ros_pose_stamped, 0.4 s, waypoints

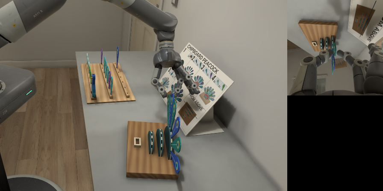R 643 308 183, 26 -51 -82, 95 31 10, 11, tips 0 -19 175, 30 106 170, 0 16 178, -30 107 171. Base. Camera 672 -567 694, -12 84 -53, 97 21 11
pose: {position: {x: 0.6426, y: 0.3084, z: 0.1827}, orientation: {x: 0.572, y: 0.763, z: -0.135, w: 0.268}}
gripper: {position: 0.0110}
thumb: {thumb_x: 0.0000, thumb_y: -0.0185, thumb_z: 0.1753}
index: {index_x: 0.0303, index_y: 0.1058, index_z: 0.1705}
middle: {middle_x: 0.0000, middle_y: 0.0158, middle_z: 0.1777}
ring: {ring_x: -0.0303, ring_y: 0.1068, ring_z: 0.1705}
base: {forward: 0.0000, left: 0.0000, turn_left: 0.000}

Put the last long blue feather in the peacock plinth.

pose: {position: {x: 0.5541, y: 0.4192, z: 0.2042}, orientation: {x: 0.569, y: 0.793, z: -0.085, w: 0.201}}
gripper: {position: 0.0137}
thumb: {thumb_x: 0.0000, thumb_y: -0.0197, thumb_z: 0.1753}
index: {index_x: 0.0303, index_y: 0.1238, index_z: 0.1582}
middle: {middle_x: 0.0000, middle_y: 0.0169, middle_z: 0.1777}
ring: {ring_x: -0.0303, ring_y: 0.1256, ring_z: 0.1563}
base: {forward: 0.0000, left: 0.0000, turn_left: 0.001}
